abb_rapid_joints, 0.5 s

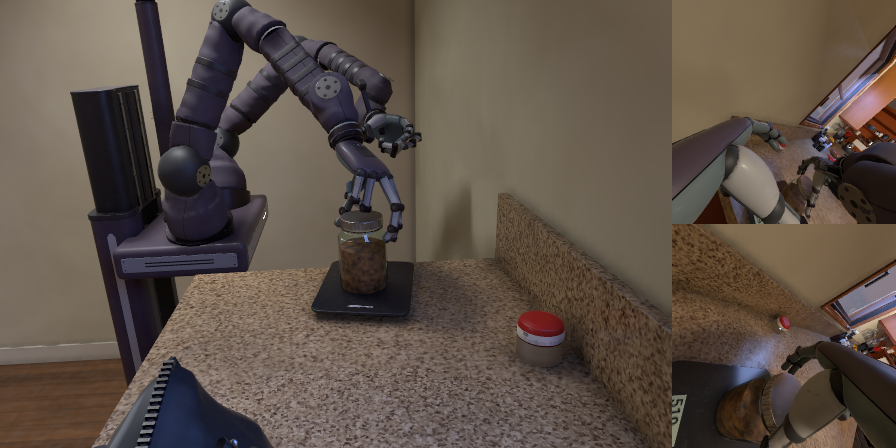R joints 117 -41 86 126 -19 18 40, 448 -480 1044, -18 -19 -97, 66 -75 2, 110, tips 15 -21 139, 24 105 141, 7 105 141, -9 33 67, -22 32 61. L joints -2 41 36 96 71 25 -38, 491 -259 1158, -44 -87 -21, -89 45 0, 114, tips 15 25 137, 24 -109 141, 6 -109 141, -9 -32 70, -22 -32 62. Torso joints 531. Camera 404 -1314 1334, 0 95 -32, 100 -1 -6
T_ROB_R: MoveAbsJ [116.7,-40.5,85.6,125.5,-18.8,17.6,39.9], vmax, fine, tool0;
T_ROB_R: g_MoveTo 110.5;
T_ROB_R: Set_thumb [15.2,-21.0,138.7];
T_ROB_R: Set_index [23.8,104.5,140.6];
T_ROB_R: Set_middle [6.7,104.5,141.0];
T_ROB_R: Set_ring [-8.7,33.3,67.3];
T_ROB_R: Set_little [-22.1,31.9,60.8];
T_ROB_L: MoveAbsJ [-1.8,40.8,36.1,95.7,71.2,25.3,-37.5], vmax, fine, tool0;
T_ROB_L: g_MoveTo 114.2;
T_ROB_L: Set_thumb [15.4,24.7,137.3];
T_ROB_L: Set_index [24.1,-109.4,140.9];
T_ROB_L: Set_middle [6.2,-109.3,140.9];
T_ROB_L: Set_ring [-9.2,-32.1,70.3];
T_ROB_L: Set_little [-22.1,-31.9,62.5];
Set_torso [530.9];

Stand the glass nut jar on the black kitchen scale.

T_ROB_R: MoveAbsJ [95.9,-38.8,68.5,124.1,-17.5,31.5,33.6], vmax, fine, tool0;
T_ROB_R: g_MoveTo 110.4;
T_ROB_R: Set_thumb [15.2,-21.5,138.8];
T_ROB_R: Set_index [23.7,104.3,140.7];
T_ROB_R: Set_middle [6.8,104.7,141.0];
T_ROB_R: Set_ring [-8.8,32.8,69.0];
T_ROB_R: Set_little [-22.1,31.9,62.8];
T_ROB_L: Set_thumb [15.4,24.9,137.9];
T_ROB_L: Set_middle [6.2,-109.4,140.9];
T_ROB_L: Set_ring [-9.2,-32.1,70.4];
T_ROB_L: Set_little [-22.4,-31.4,61.7];
